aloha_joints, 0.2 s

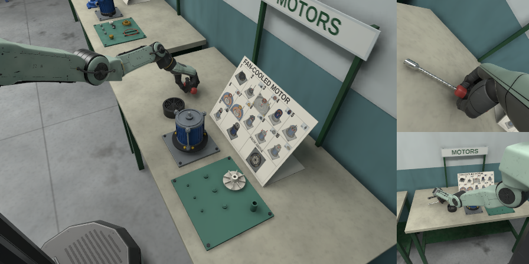R joints -17 49 29 -37 -54 48, 831 129 12, -1 -18 -98, 95 -32 5, 3, tips 19 45 146, 30 66 148, 8 69 148, -14 52 68. Torso joints 690. Base. Camera 149 -704 835, 46 51 -72, 74 -67 0
[-0.294, 0.862, 0.501, -0.639, -0.943, 0.842, 0.03, 0.019, 0.045, 0.146, 0.030, 0.066, 0.148, 0.008, 0.069, 0.148, -0.014, 0.052, 0.068, 0.690, 0.000, 0.000, 0.000]

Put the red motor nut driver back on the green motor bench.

[-0.294, 0.861, 0.505, -0.638, -0.944, 0.841, 0.09, 0.019, 0.042, 0.146, 0.030, 0.069, 0.148, 0.008, 0.073, 0.147, -0.014, 0.052, 0.069, 0.690, 0.000, 0.000, 0.000]
